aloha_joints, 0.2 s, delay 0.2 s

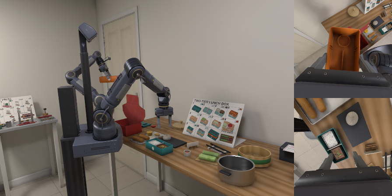R joints 15 33 31 105 -43 59 -51, 444 -175 158, 0 -1 -100, 100 1 0, 64. L joints -20 -45 -28 85 -29 105 -41, 145 479 464, 43 -12 -89, -26 -96 0, 96. Torso joints 590. Base. Camera 51 -1419 559, 22 96 -16, 97 -23 -5
[-0.351, -0.787, -0.481, 1.476, -0.509, 1.841, -0.707, 0.87, 0.266, 0.573, 0.542, 1.838, -0.756, 1.033, -0.895, 0.58, 0.590, 0.000, 0.000, 0.000]

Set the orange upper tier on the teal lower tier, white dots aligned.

[-0.323, -0.739, -0.313, 1.646, -0.393, 1.766, -0.584, 0.84, 0.239, 0.631, 0.468, 1.737, -0.743, 1.026, -0.712, 0.20, 0.590, 0.000, 0.000, 0.000]
